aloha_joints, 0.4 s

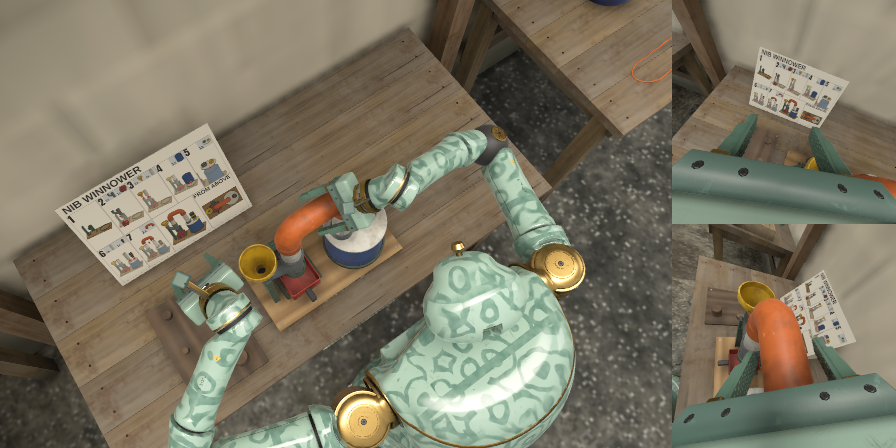R joints 96 21 -64 117 88 -83 -163, 479 78 382, 43 68 -59, 82 -2 56, 77. L joints 113 76 -65 129 108 -112 -85, 495 355 435, 76 12 -64, 17 -99 1, 72. Torso joints 255. Base. Camera 111 283 1495, 27 -19 -94, -57 -82 0
[1.964, 1.320, -1.129, 2.257, 1.878, -1.958, -1.475, 0.65, 1.679, 0.364, -1.123, 2.044, 1.543, -1.448, -2.849, 0.70, 0.255, 0.000, 0.000, 0.000]

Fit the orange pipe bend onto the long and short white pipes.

[1.964, 1.320, -1.129, 2.258, 1.878, -1.960, -1.473, 0.65, 1.698, 0.380, -1.118, 2.057, 1.577, -1.460, -2.839, 0.70, 0.255, 0.000, 0.000, 0.000]
